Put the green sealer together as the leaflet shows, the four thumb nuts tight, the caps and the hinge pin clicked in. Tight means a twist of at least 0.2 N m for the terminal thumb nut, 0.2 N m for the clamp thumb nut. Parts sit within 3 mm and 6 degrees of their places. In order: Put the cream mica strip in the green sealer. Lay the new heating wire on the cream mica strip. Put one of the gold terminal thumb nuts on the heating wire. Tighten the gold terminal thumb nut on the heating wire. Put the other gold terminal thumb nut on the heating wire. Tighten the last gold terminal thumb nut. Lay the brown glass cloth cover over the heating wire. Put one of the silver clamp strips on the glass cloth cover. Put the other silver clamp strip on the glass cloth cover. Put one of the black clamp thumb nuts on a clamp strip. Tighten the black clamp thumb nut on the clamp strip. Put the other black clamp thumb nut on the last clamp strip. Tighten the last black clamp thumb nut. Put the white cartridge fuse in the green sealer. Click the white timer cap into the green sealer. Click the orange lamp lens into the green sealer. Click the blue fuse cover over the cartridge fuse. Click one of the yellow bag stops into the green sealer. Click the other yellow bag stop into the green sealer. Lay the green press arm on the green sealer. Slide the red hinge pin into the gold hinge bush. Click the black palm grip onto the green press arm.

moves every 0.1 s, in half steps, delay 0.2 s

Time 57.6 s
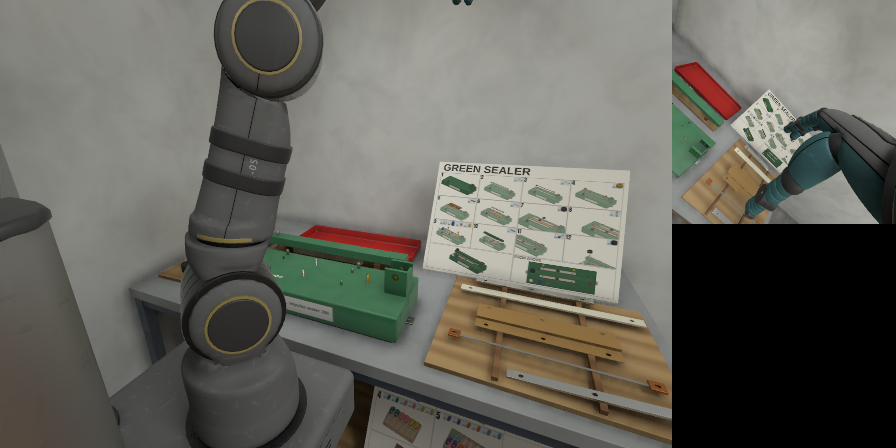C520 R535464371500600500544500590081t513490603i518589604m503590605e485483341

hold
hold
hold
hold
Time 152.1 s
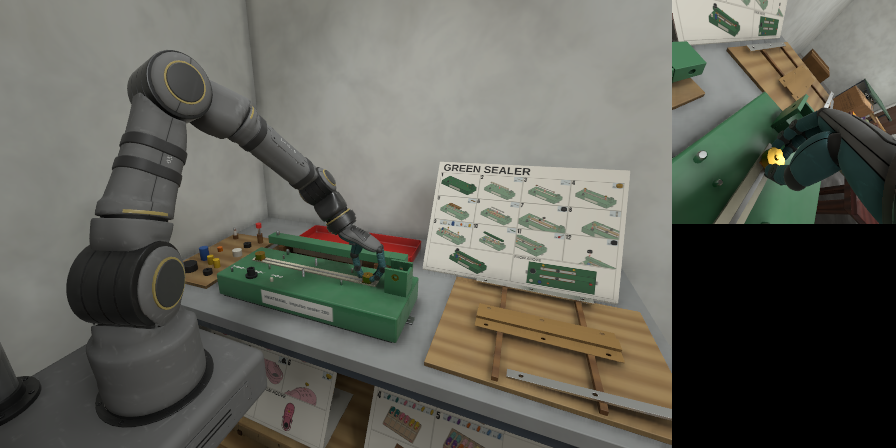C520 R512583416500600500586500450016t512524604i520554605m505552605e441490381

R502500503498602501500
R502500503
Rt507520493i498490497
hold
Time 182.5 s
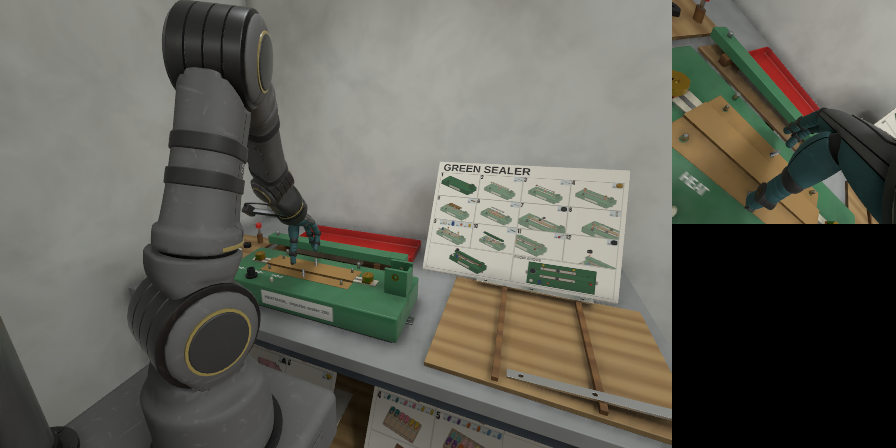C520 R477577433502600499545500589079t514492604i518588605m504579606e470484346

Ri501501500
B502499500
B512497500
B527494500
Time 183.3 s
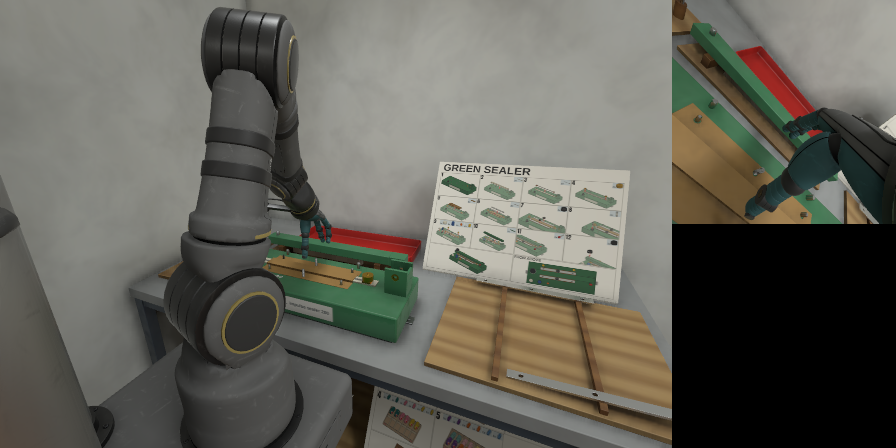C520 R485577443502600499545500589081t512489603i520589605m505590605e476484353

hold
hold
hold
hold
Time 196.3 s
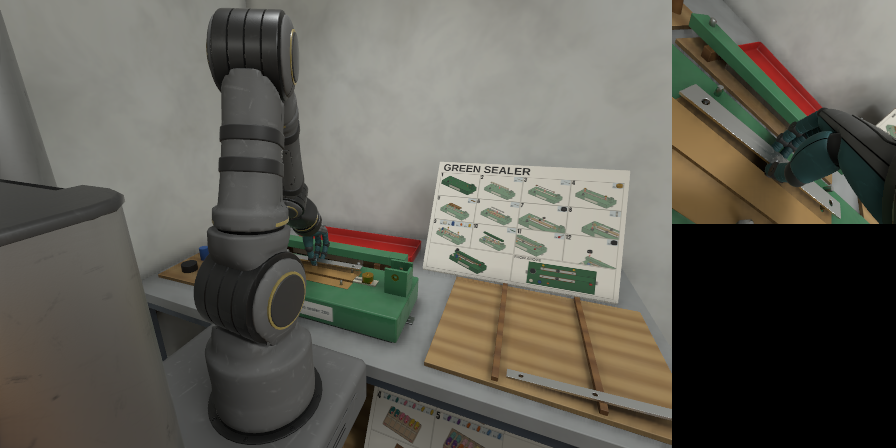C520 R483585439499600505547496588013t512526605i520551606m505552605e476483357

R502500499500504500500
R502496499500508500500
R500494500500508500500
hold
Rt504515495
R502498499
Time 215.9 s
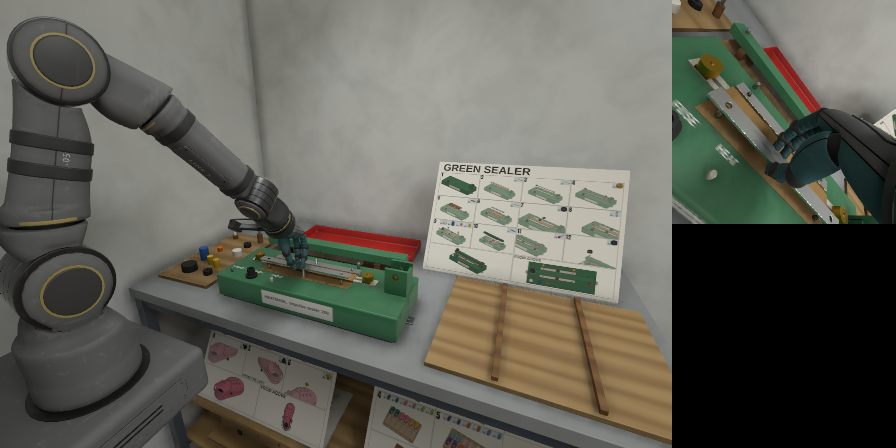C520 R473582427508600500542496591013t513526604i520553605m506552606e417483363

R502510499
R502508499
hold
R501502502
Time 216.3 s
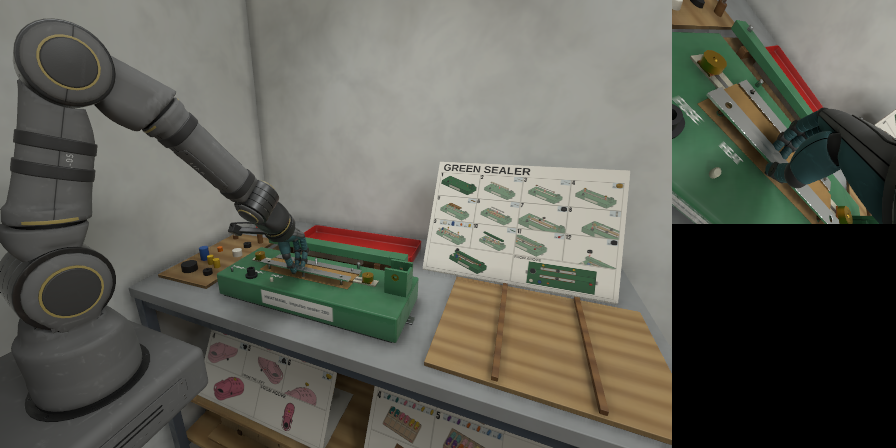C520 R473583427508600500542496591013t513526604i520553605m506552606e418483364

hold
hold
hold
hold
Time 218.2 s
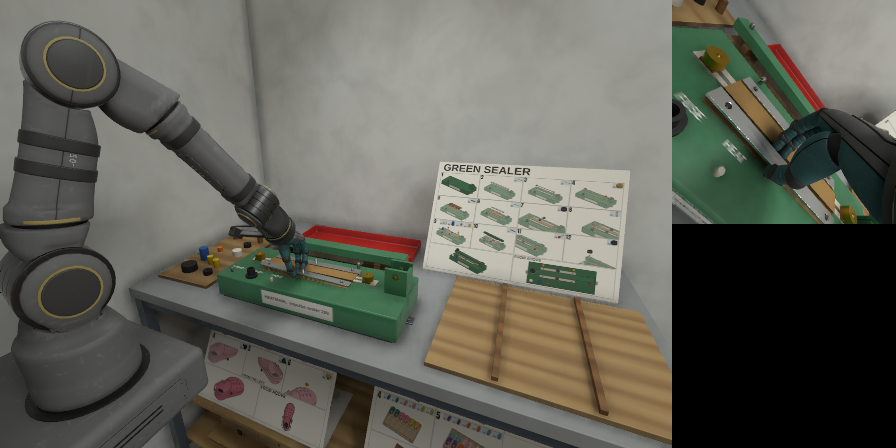C520 R473585427508600500542496591018t512523605i520554605m506554606e419484365

Ri500503500
Ri500503500
hold
Ri500503501
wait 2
R503498501i501503501
R503496501m500499500
R501486502i501504501
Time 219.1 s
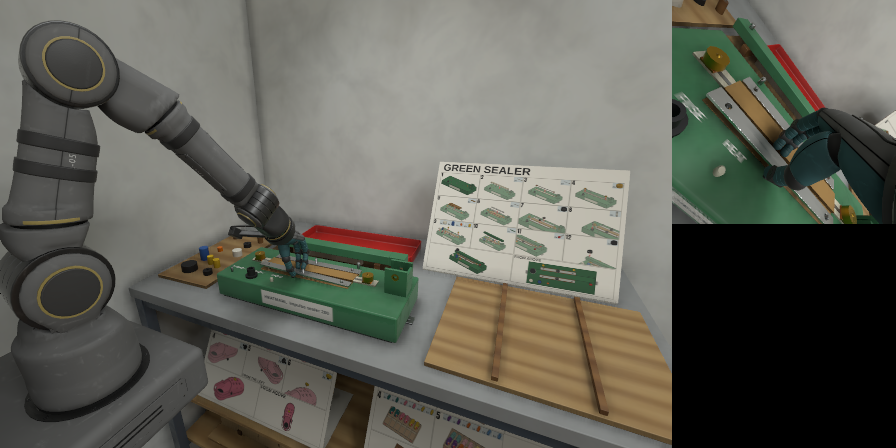C520 R473585427508600500542496591021t512522605i519556605m506556605e419484365

R501470502m500499500
R501464502i500499500m500501500
Ri500497500
hold
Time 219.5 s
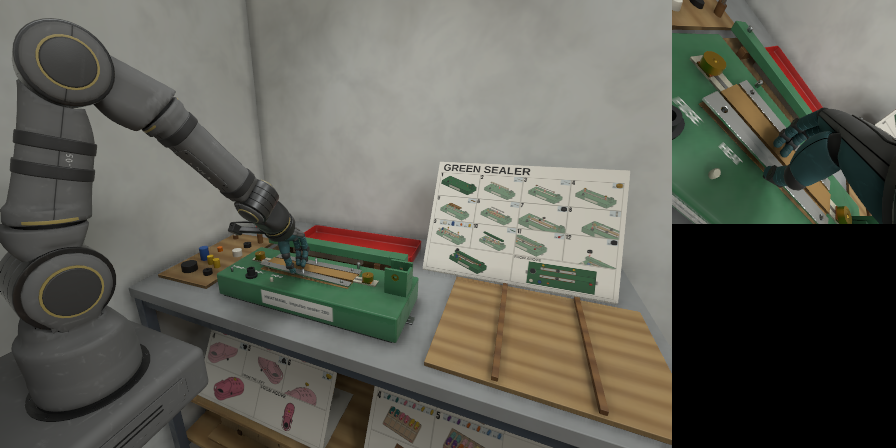C520 R473582427508600500542496591023t512522605i520559605m506556605e418483364

hold
R502498499
hold
hold
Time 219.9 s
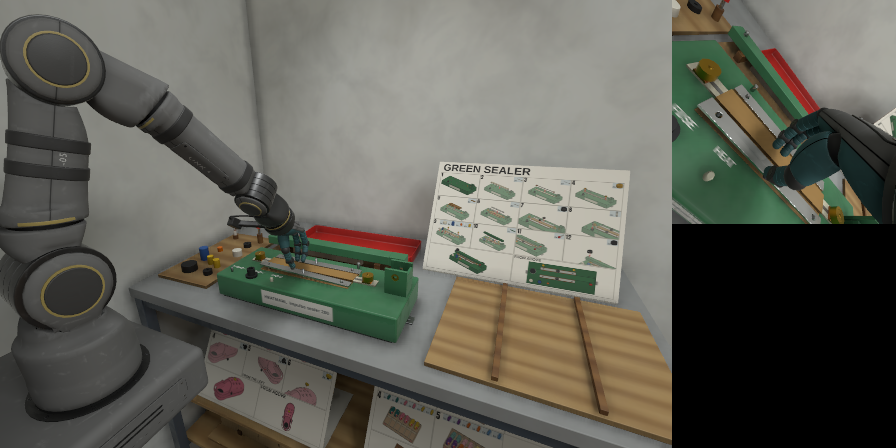C520 R473580427508600500542496591022t512522605i520556605m506557605e417483362

R501500502
R498500504t500504500i500497500m500497500
R483502510499502503500t500506500i500494500m500495500
R464504517501502506500m500495500
R449506524502502508500t500506500i500494500m500495500
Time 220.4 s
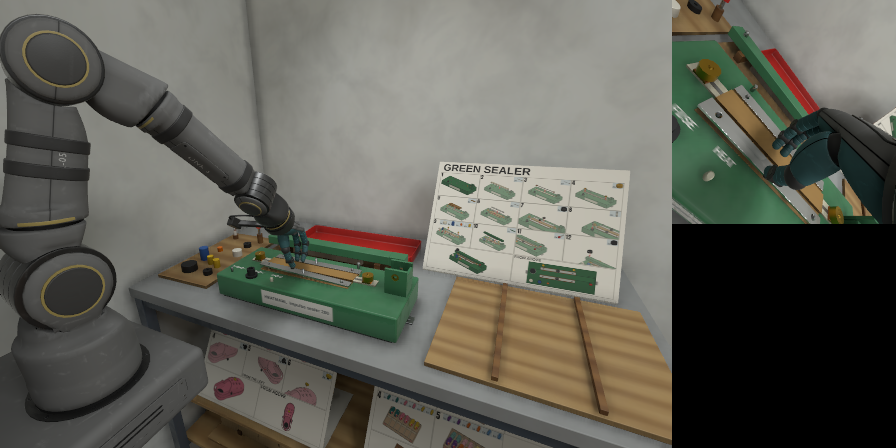C520 R473579427508600500542496591019t512524605i520555606m506556605e416483362

R444508527505504509500i500496500m500495500
R454514524504504507500t501504499i500498499m500498499
R465518519504502507500t501508497i499495498m499496498
R480520510t500501500i500499500m500498500
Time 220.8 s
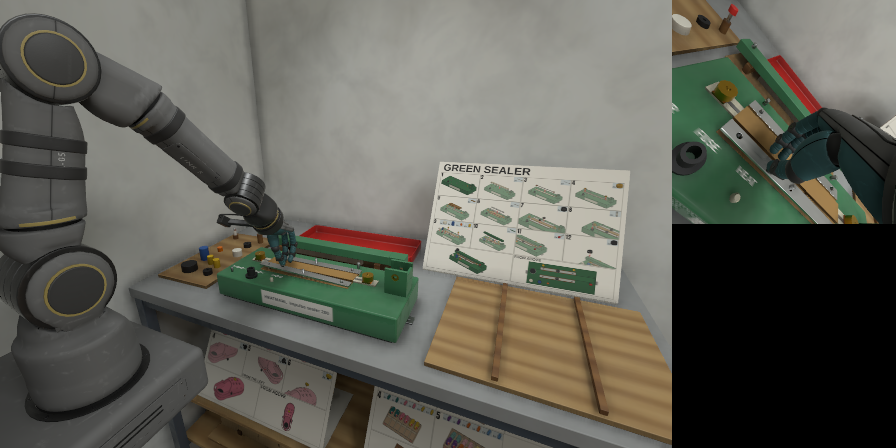C520 R465580431504600502544497590006t512530605i520548606m506549605e415482362

R491516505
R499512503
R499514503t500501500i500500501m500499499
R499518503t501505498i500498499m499497498
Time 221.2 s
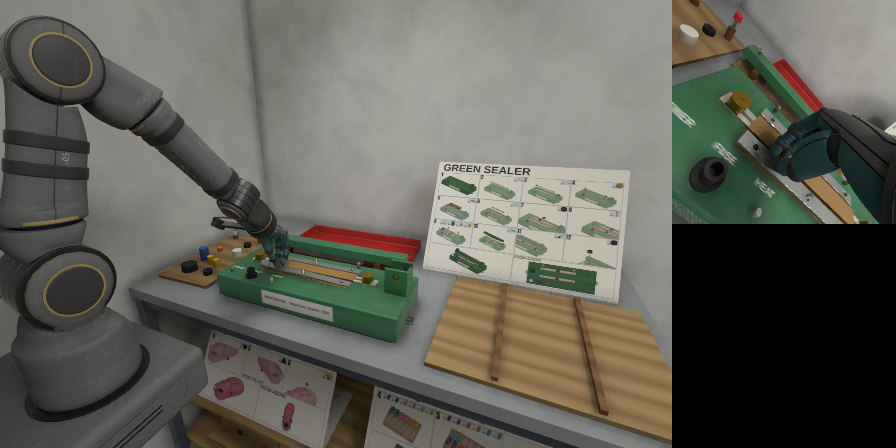C520 R461583433502600504545496589000t513534604i520545605m506547605e415483363

R501522502t501506498m499496498
Rt501504499m500498500
R501520502
R502514503t501505499m500499500
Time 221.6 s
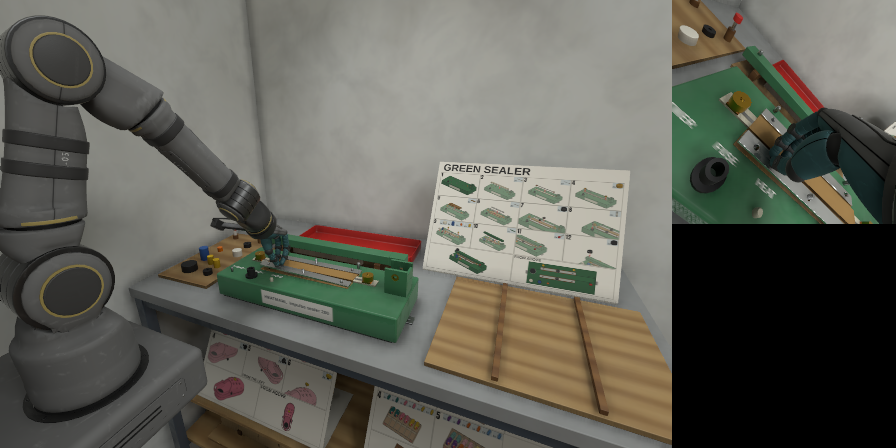C520 R461583433502600505545495589000t512536603i519543604m505544603e416483364

R502508503
R502490503t501504499
R501476502t501503500i500500501
R501472502t501501500i500501501m500501500
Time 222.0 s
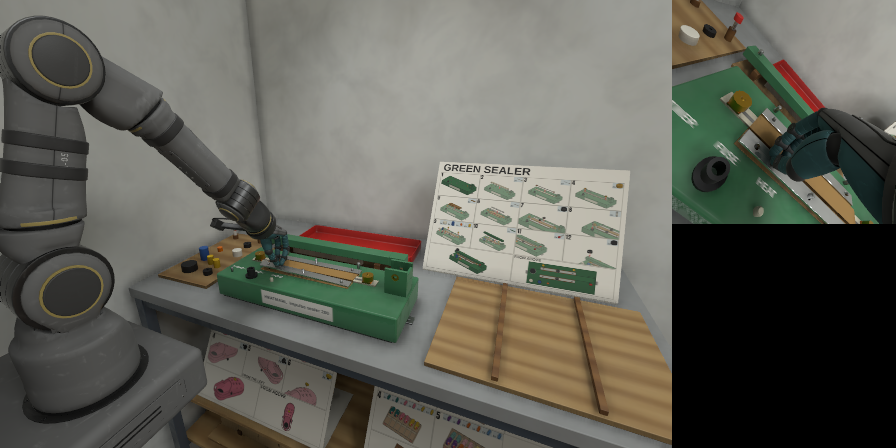C520 R461583433502600504545496589000t512536603i520543603m505544604e416483363

Rt500495501i500503501m500503501
R502490499t500495501
hold
hold
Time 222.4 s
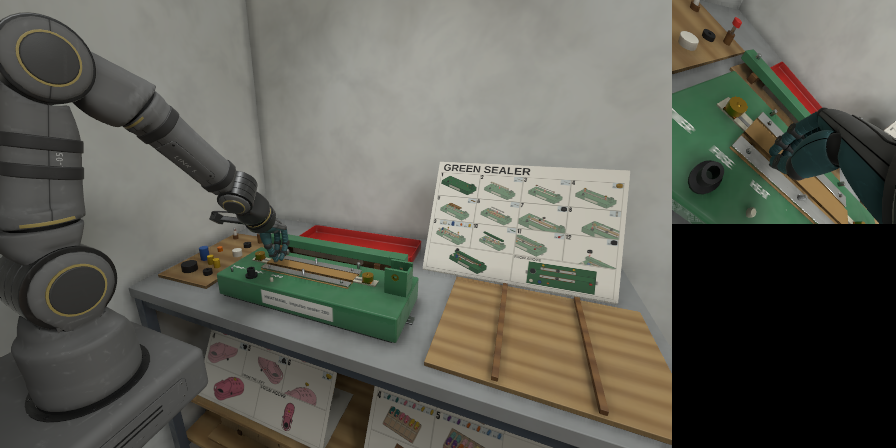C520 R461579433501600503544496589000t513535604i520546605m505546605e414482361

hold
R492480517500492500500t500493500i500506500m500506500
R482466536498484501500t500488500i500511500m500512500
R465472566497470499500t500485500i500514500m500515500
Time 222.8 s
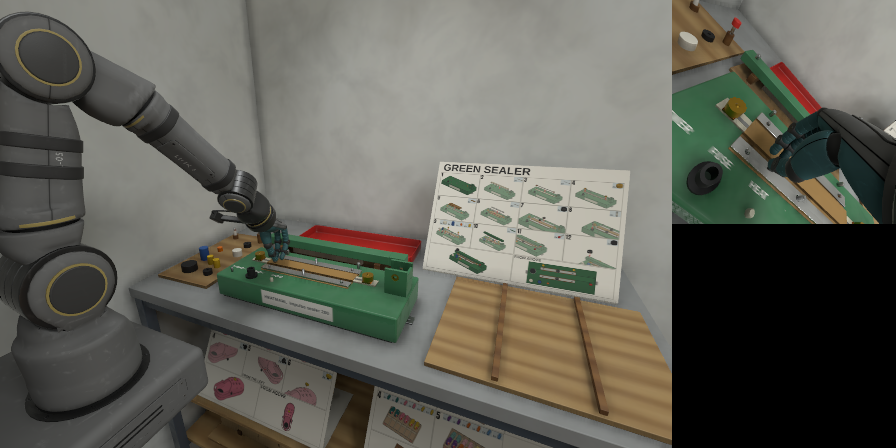C520 R461579433501600503544496590003t513532604i520547605m505547605e414482361

R452492590497460499500
R442512608497452499500i500506500
R439522615498448501500
R437524616500448500500
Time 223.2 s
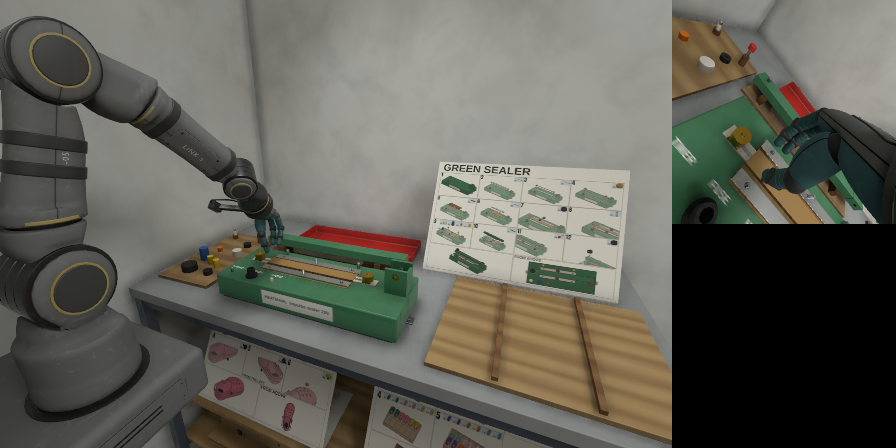C520 R455576444501600502529498596031t513518604i520561605m505562605e414483363

R437524616501448502500
R437524616501448502500
R437526616500448500500
R438526617500448500500
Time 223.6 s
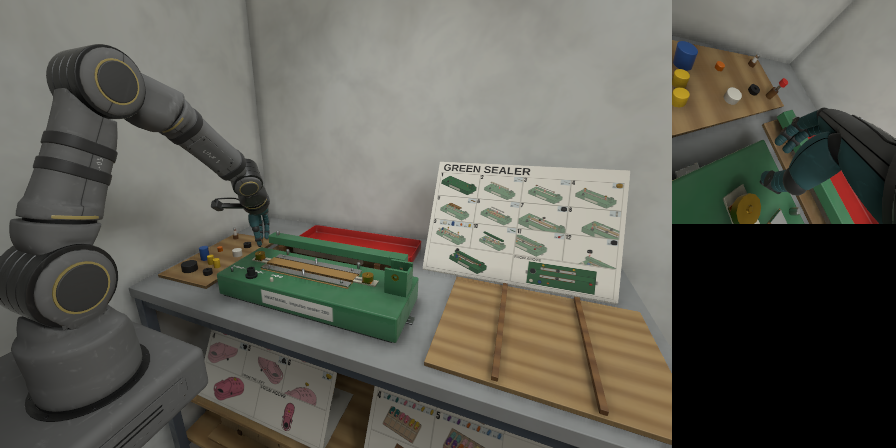C520 R445580463501600501499499600034t512516604i520563605m505563605e419487377

R437526616500448500500
R437524616500448500500e505586593
R439524612501450502500e501598591
R451526596501456502500
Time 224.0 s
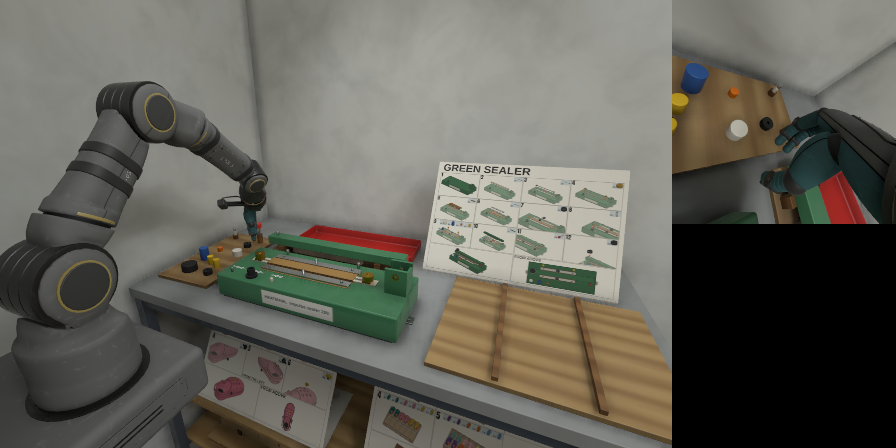C520 R435584482500600500470500595034t512516604i520563605m505563605e422497391

R462526572501466502500
R479520543
R489510521502490499500
hold
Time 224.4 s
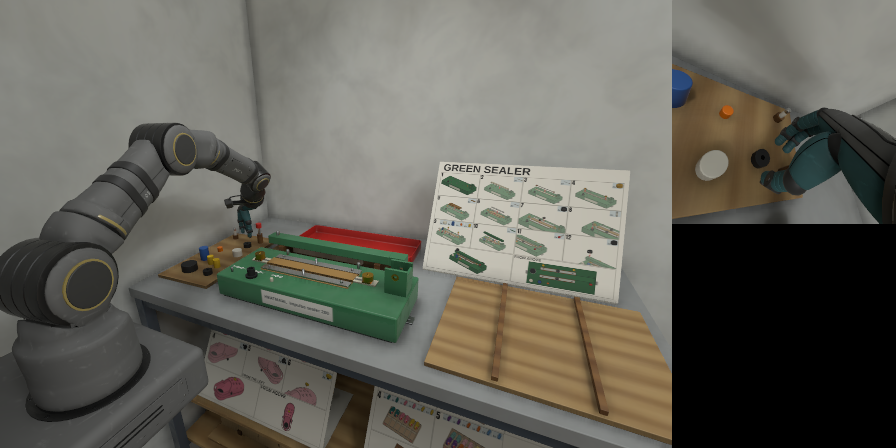C520 R427588497500600499448501586034t512516604i520563605m505563605e422513405

hold
hold
R502520499501502502500
R500540500
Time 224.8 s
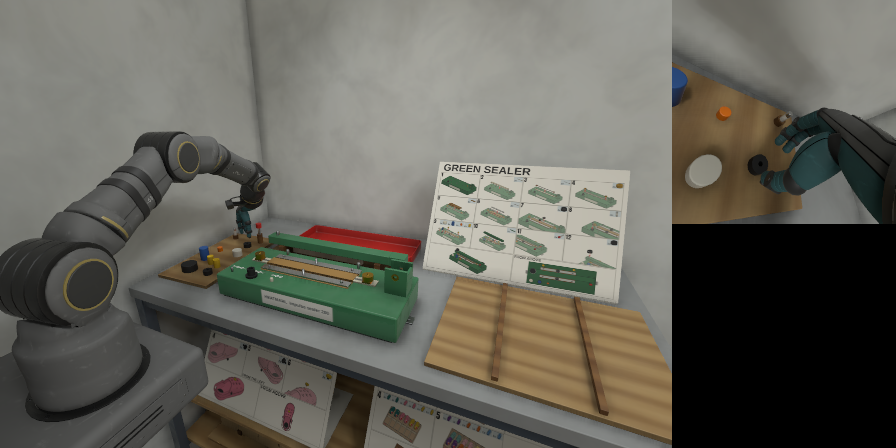C520 R426589499500600500446500584034t512516604i520563605m505563605e422517407

R500554500
R500550500
R500534500
hold
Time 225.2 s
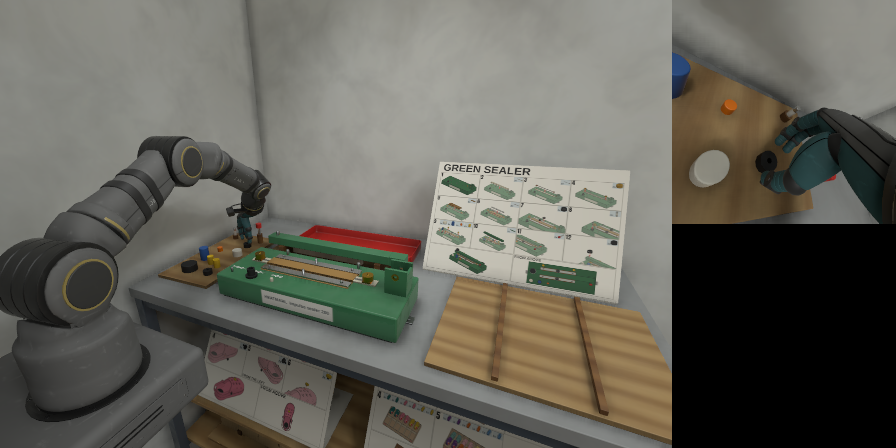C520 R425595499500600500447500585034t512516604i520563605m505563605e423519408

hold
hold
Rt500503500i500497500m500498500
Rt500505500i500495500m500495500
Rt500505500
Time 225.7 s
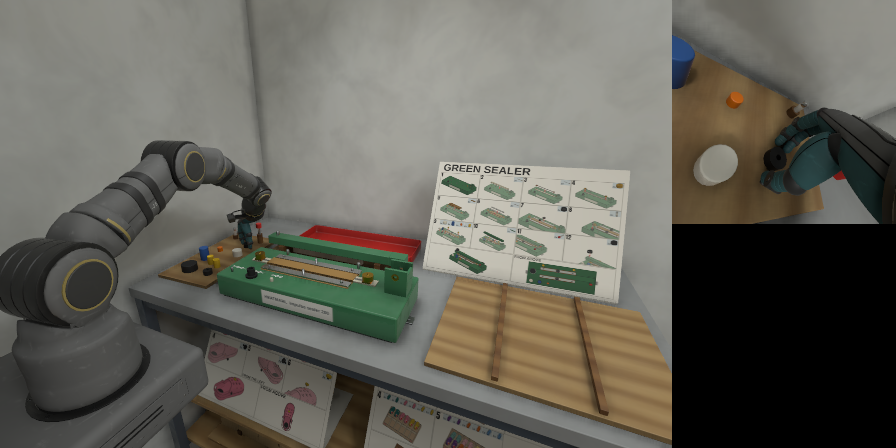C520 R425599499500600500447500585034t513516604i520562605m505563605e423521409

Rt500505500i500495500m500495500
Rt500504500i500495500m500495500
Rt500504500i500495500
Rt500504500i500495500m500495500
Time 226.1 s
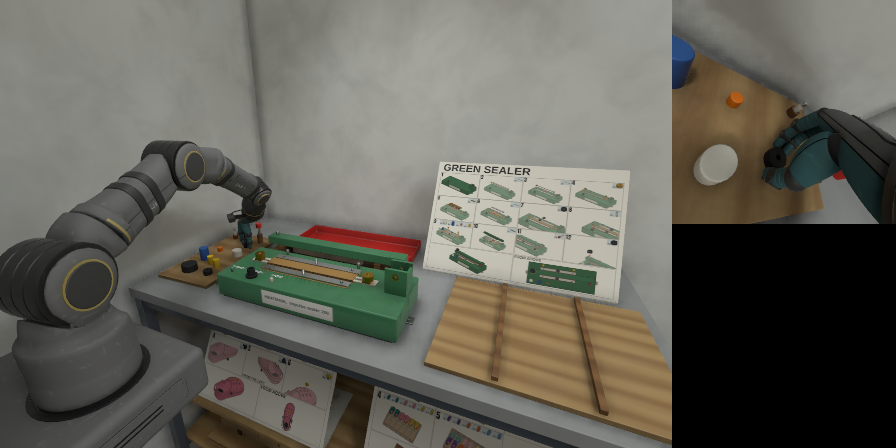C520 R425598499500600500447500585024t513521604i520557605m505557605e423521409

Rt500499500i500499500m500495500
Rt500502500i500499500m501500500
Rt501507498i499497499m500499499
Rt501512497i499495498m500498498
Rt501509498i499496499
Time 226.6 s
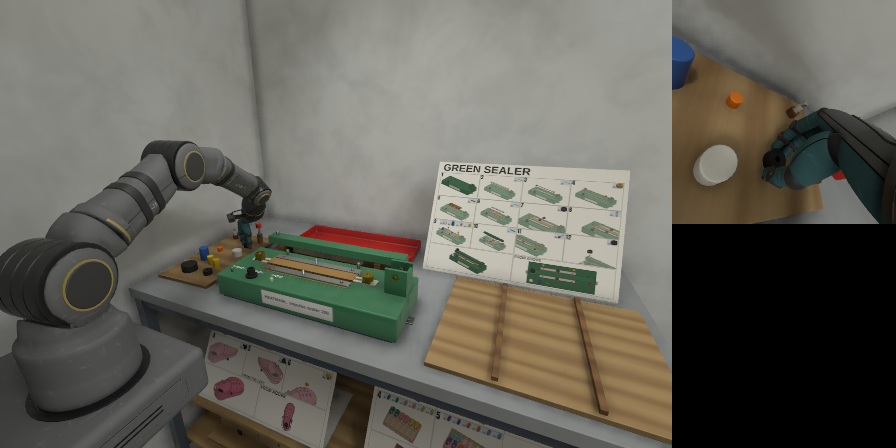C520 R425598499500600500447500585020t513521605i520554606m505553606e423521409

R503496498t500508498i500495499m500496499
R517482485500498500500
R534464468500496500500t500509498
R556456442500492500500t501509498
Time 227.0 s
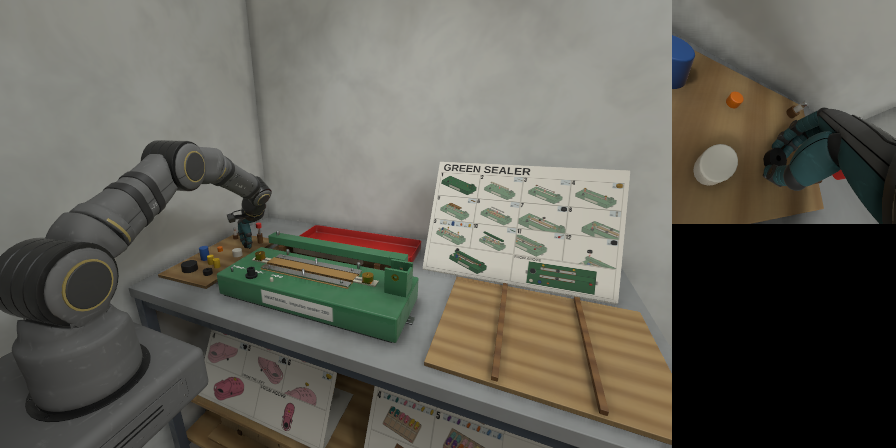C520 R425598499500600500447500585018t513523604i520553605m505554605e423521409

R574454422500490500500
R586458410500488500500t501510498m500495498
R593460406500486500500t501511497i498494498m500494498
R593462403498486501500
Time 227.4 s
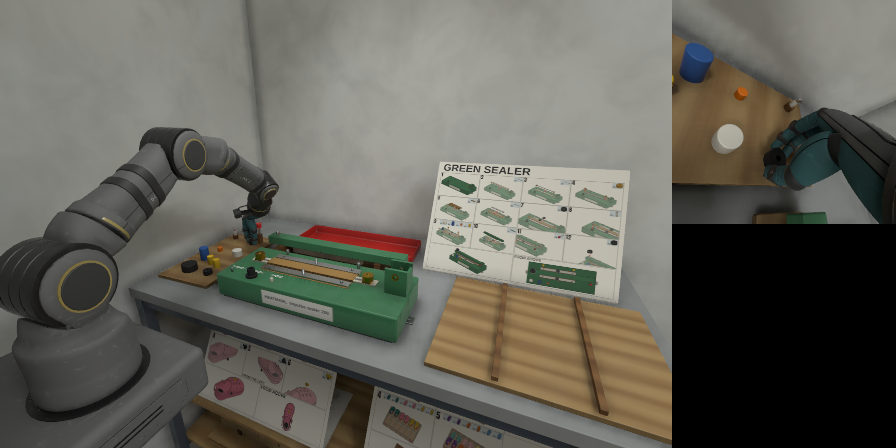C520 R433593491500600500444500583018t512523604i521553606m505554605e427514404

R593462403498486501500
R593462403498486501500e526468454
R594462405498486501500
R594460405500486500500
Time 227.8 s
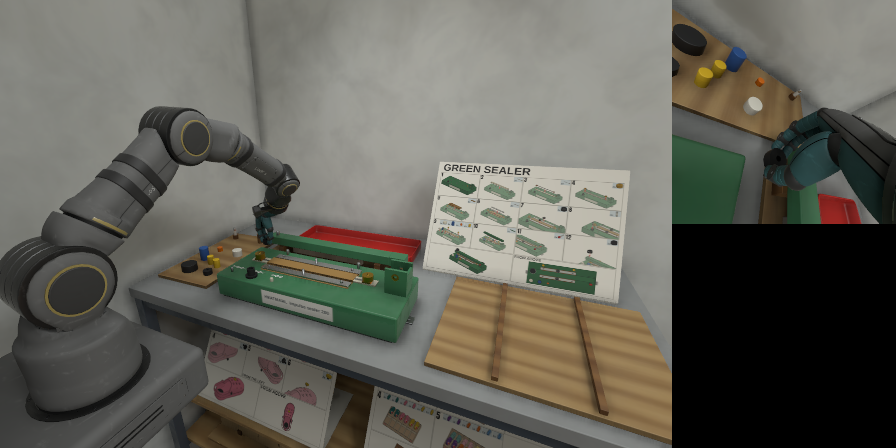C520 R448586476500600501438499578018t513523604i520553605m506554605e434506394

R594462405500486500500
R594462405499488498500
R594462405497488499500
R593466406497488499500
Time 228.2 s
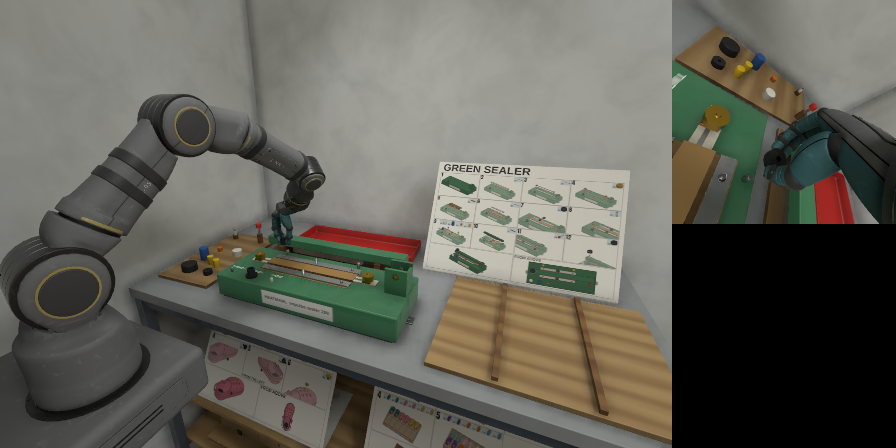C520 R463580460500600501432499573018t513523604i520553605m506554605e438502387

R588478409498488501500
R568506431498490501500
R545534454
R521536478500496500500
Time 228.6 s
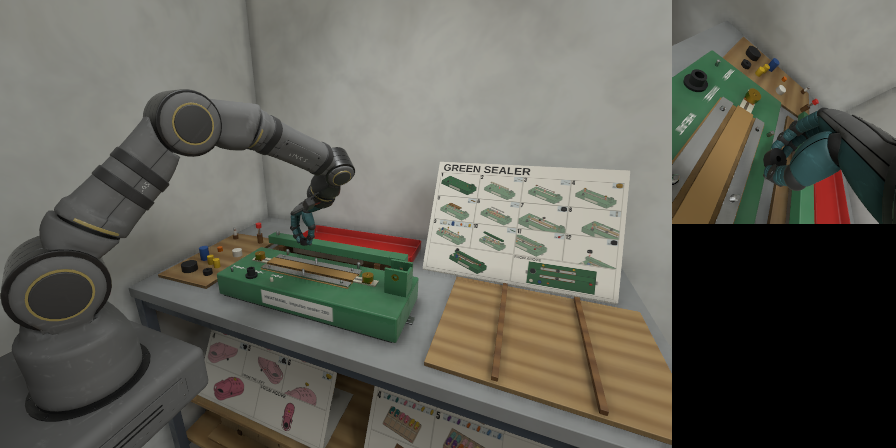C520 R478574445500600500427500568018t513523604i520553605m506554605e443501381

R509524492500498500500
hold
R500502500
R500500500
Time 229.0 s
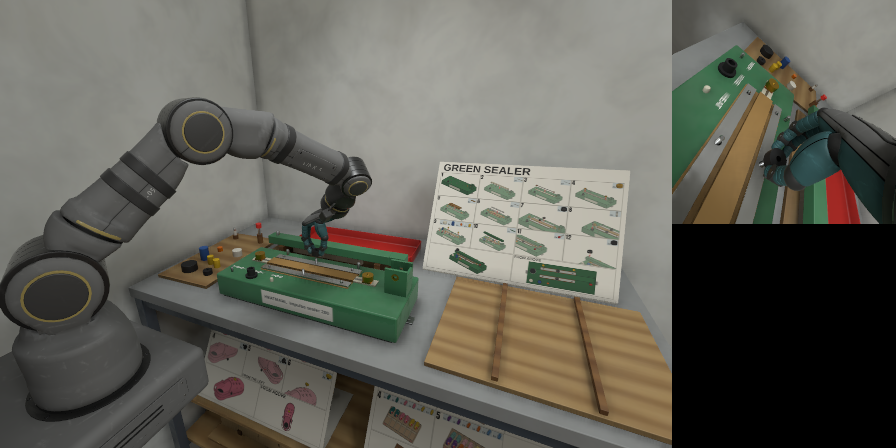C520 R484579439500600500425500566018t513523604i520553605m506554605e447504380

hold
R498500501
R497504502
R495508503
R497510502
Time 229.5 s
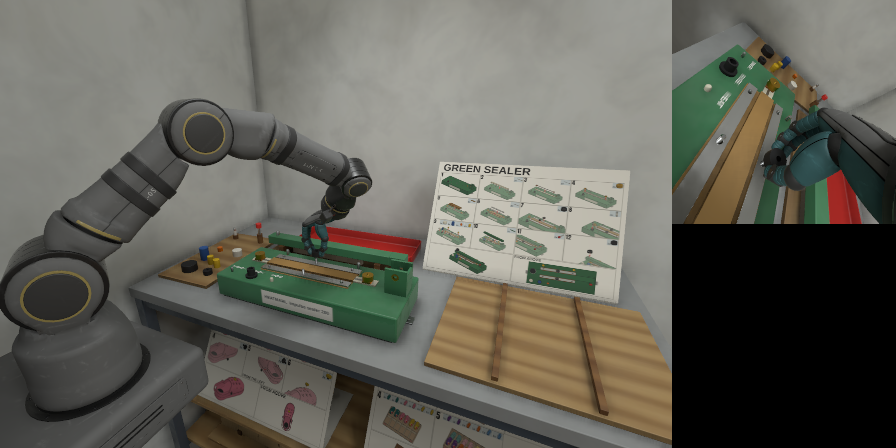C520 R483579439500600500425500566018t513523604i520553605m506554605e447504380

R498510501
R500510500
R500510500
R500510500
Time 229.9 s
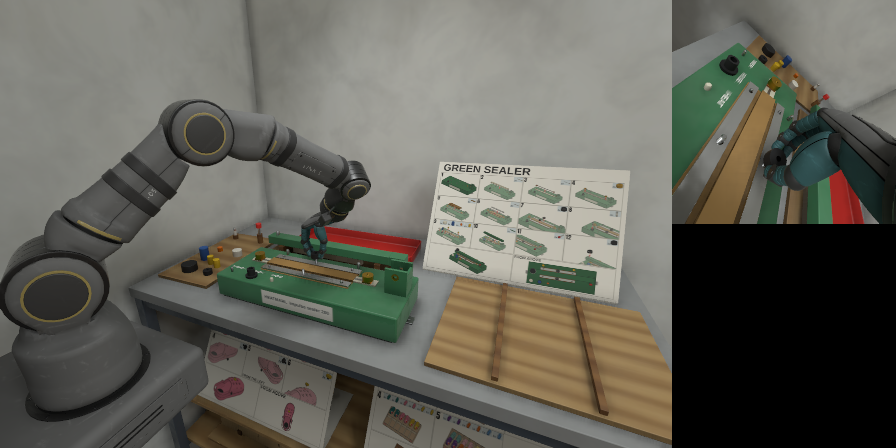C520 R483581439500600500425500566018t513523604i520553605m506554605e447504381

R500508500
hold
hold
hold
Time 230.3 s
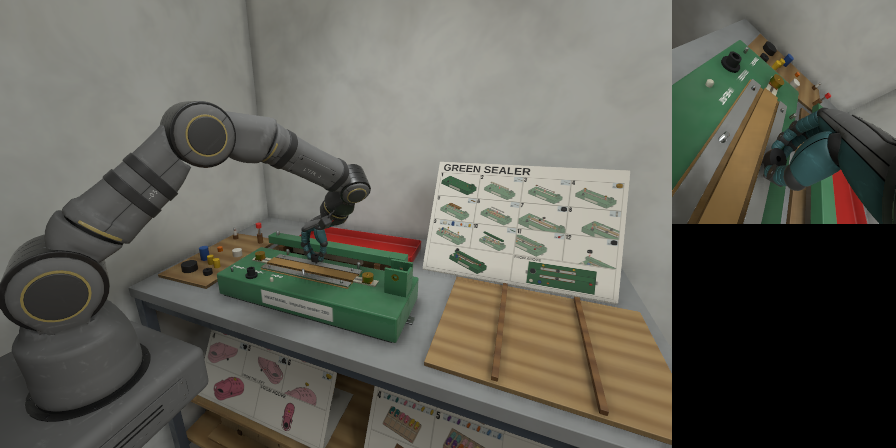C520 R483583439500600500425500566018t513523604i520553605m506554605e447505381

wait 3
Rt502511497i500495498m499494497
hold
hold
R500502500
R500504500
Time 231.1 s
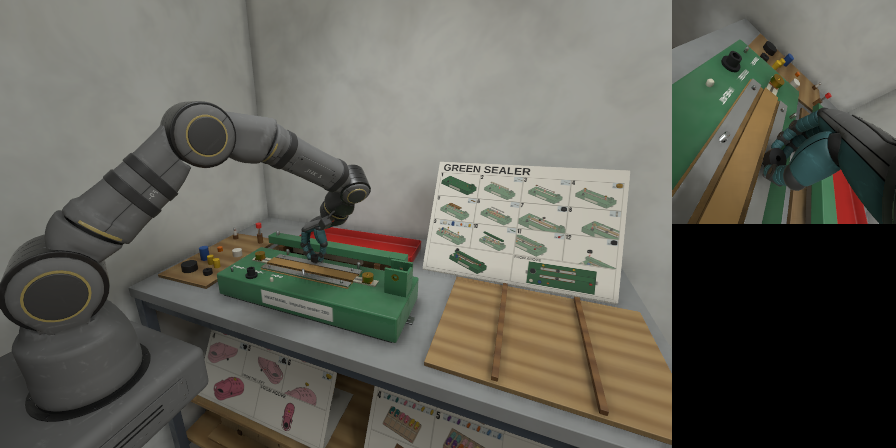C520 R483583439500600500425500566017t513523604i521553605m505553605e447505381

R500506500500502500500
R500506500500506500500
R500504500500516500500
R498502501500528500500
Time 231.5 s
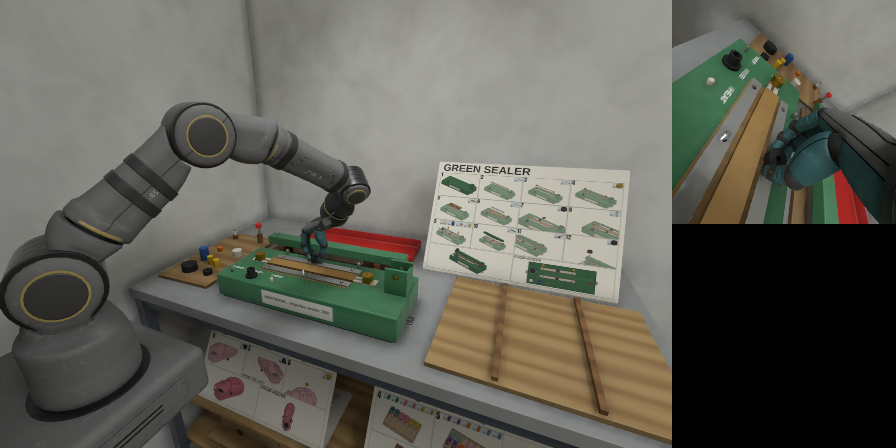C520 R483583439500600500425500566017t514523604i521552605m505553605e447505381

R498500501500550500500
R500500500500572500500
R501500502500588500500t501512497i499497499m500496498
R501500502500594500500
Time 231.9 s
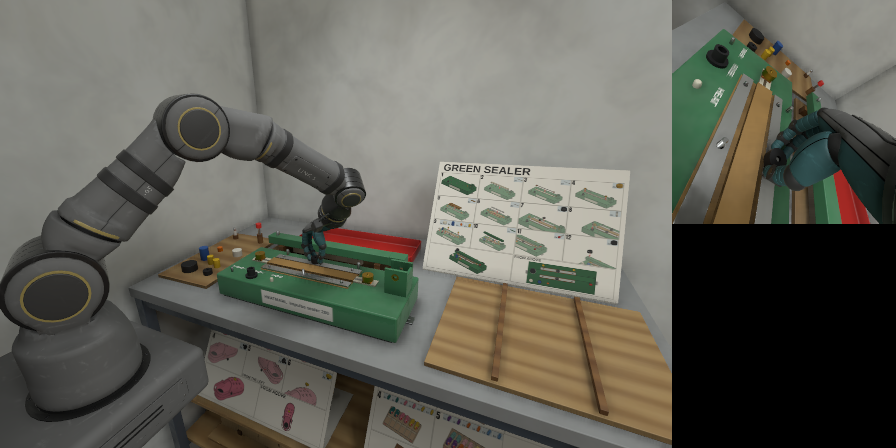C520 R483584439500600500439500579017t513523604i521552605m505553604e446502379

R501500502500596500500
R501500502500590500500
R501500502500566500500
hold
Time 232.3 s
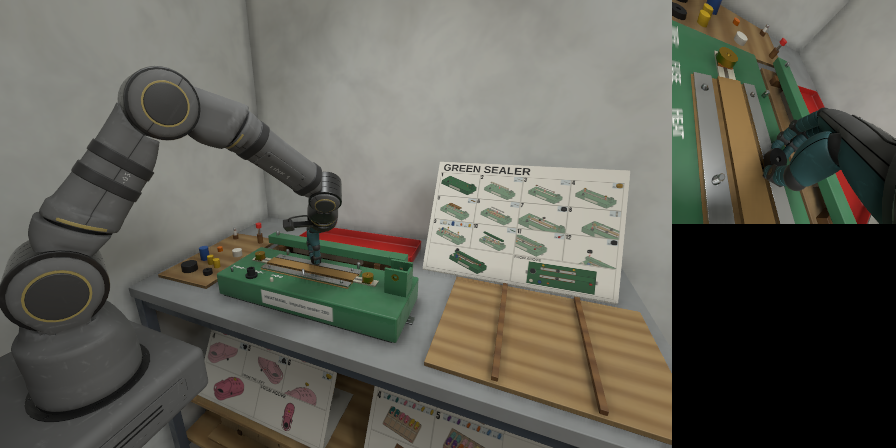C520 R483584439500600500487500599018t513523604i520552605m505553604e438494375

hold
hold
hold
R500500500500498500500t501509498i499497500m500496499
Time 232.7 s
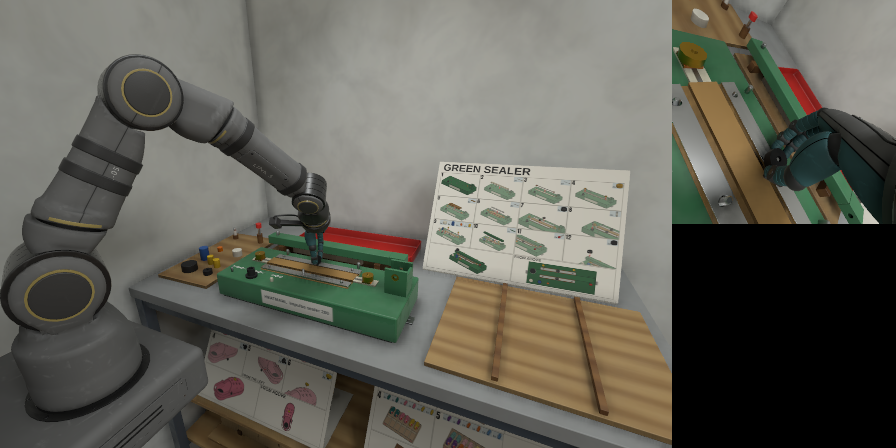C520 R483584439500600500509500600018t512523604i520552605m505553604e434491374

R501500497500492500500t500503500i500499500m500499500
R501500497500464500500t500499500i500501500m500501500
R502500499500434500500t500499500m500501500e532526518
R502500499500412500500t500498500i500502500m500502500
R502500499500408500500t500497500i500502500m500502500
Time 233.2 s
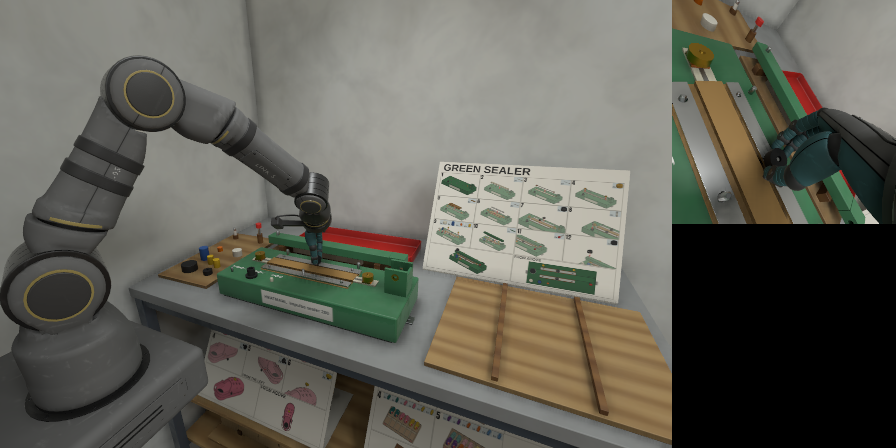C520 R483584439500600500499500600020t512522605i521553605m505555605e434492374

R502500499500432500500t500497500i500503500m500503500
R502500499500462500500
hold
R500500500i500502500m500501500
